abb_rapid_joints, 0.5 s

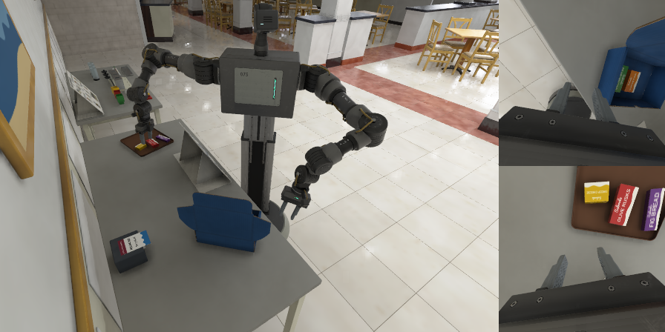R joints 85 123 -126 112 -50 -18 -4, 56 -654 911, -2 -12 -99, -98 21 -1, 56. L joints 79 36 -105 100 -51 -15 -34, 534 181 922, 19 -26 -95, -6 -96 26, 41. Torso joints 860. Base. Camera 1301 96 1764, -78 -8 -62, -12 99 3
T_ROB_R: MoveAbsJ [84.6,123.3,-126.0,111.9,-49.8,-18.3,-4.4], vmax, fine, tool0;
T_ROB_R: g_MoveTo 56.4;
T_ROB_L: MoveAbsJ [79.0,35.6,-105.3,99.9,-50.6,-14.7,-33.6], vmax, fine, tool0;
T_ROB_L: g_MoveTo 41.0;
Set_torso [859.6];
Set_base [0.0,0.0,0.0];

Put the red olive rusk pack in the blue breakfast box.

T_ROB_R: MoveAbsJ [88.6,132.4,-134.6,99.0,-44.5,-17.2,-0.4], vmax, fine, tool0;
T_ROB_L: MoveAbsJ [78.8,35.5,-105.3,99.7,-50.5,-14.7,-33.7], vmax, fine, tool0;
